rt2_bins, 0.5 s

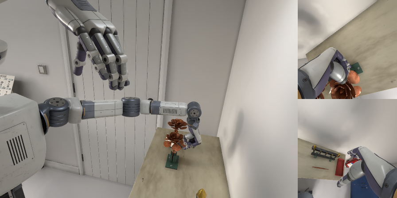R 482 76 1526, 0 0 -100, 100 0 0, 96, tips 15 -12 123, 21 106 124, 4 106 125, -13 107 122, -28 104 102. L 510 640 1010, -50 -21 -84, -77 -34 54, 0, tips 21 -44 80, 17 -46 124, 6 -44 74, -10 -40 66, -22 -39 60. Base. Camera 736 -167 1620, -46 80 -38, 86 51 4

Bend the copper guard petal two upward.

0 128 128 128 128 128 128 0 128 128 128 128 128 128 128 128 128 128 128 128 128 128 128 109 111 105 123 138 75 255 128 128 128 128 128 128 128 128 128 128 128 128 128 128 128 128 128 128
